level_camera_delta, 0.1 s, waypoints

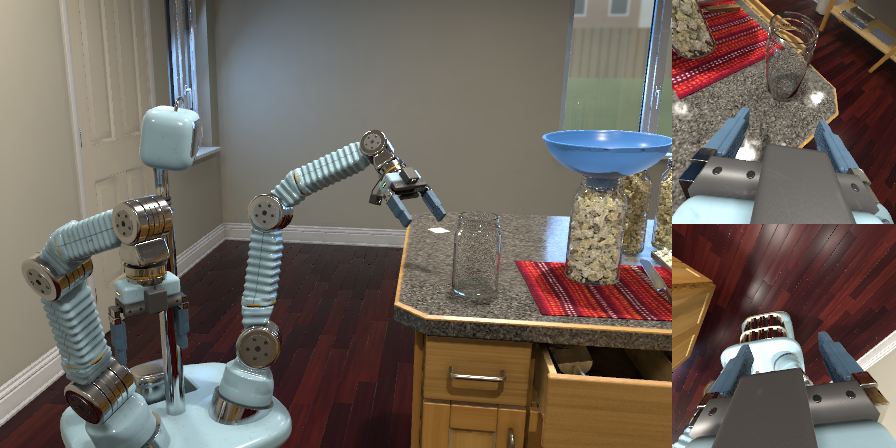R -309 461 964, 0 100 0, -81 0 -59, 94. L 201 332 1381, 45 62 -65, -82 0 -57, 94. Camera 1382, 0 25 97, 100 0 0

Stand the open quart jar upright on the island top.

R500500500 L535480450470500478500
